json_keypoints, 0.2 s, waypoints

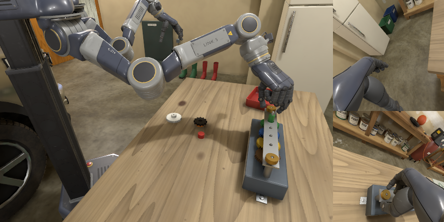R 617 -532 112, 1 -1 -100, 37 -93 2, 19, tips 14 23 124, 15 70 125, 6 43 74, -10 40 66, -21 39 59. L 541 133 187, 0 0 -100, -100 0 0, 96, tips 15 12 123, 21 -106 124, 4 -106 125, -13 -107 122, -28 -104 102. Base. Camera 174 -912 429, 25 81 -53, 95 -32 -5
{"right": {"points": [615.8, -530.2, 232.4, 609.5, -513.7, 112.1, 624.0, -549.8, 112.7], "thumb": [14.4, 22.9, 124.2], "index": [15.1, 70.3, 125.2], "middle": [6.3, 43.4, 74.4], "ring": [-9.8, 40.5, 65.9], "little": [-21.4, 39.2, 59.5]}, "left": {"points": [541.8, 132.9, 306.6, 483.5, 133.2, 186.7, 599.5, 133.2, 186.4], "thumb": [15.1, 12.0, 123.1], "index": [21.1, -105.7, 124.2], "middle": [4.0, -106.2, 125.3], "ring": [-12.5, -106.9, 121.5], "little": [-28.1, -104.4, 102.2]}, "base": [0.0, 0.0, 0.000]}

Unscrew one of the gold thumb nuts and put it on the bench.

{"right": {"points": [615.6, -530.5, 232.0, 609.9, -515.9, 111.8, 623.0, -548.4, 112.3], "thumb": [15.4, 27.9, 124.2], "index": [15.1, 66.3, 125.2], "middle": [6.2, 43.5, 73.9], "little": [-21.4, 39.3, 59.2]}, "left": {"points": [542.0, 133.1, 306.3, 483.8, 133.2, 186.4, 599.8, 133.3, 186.2]}, "base": [-0.1, 0.0, 0.000]}
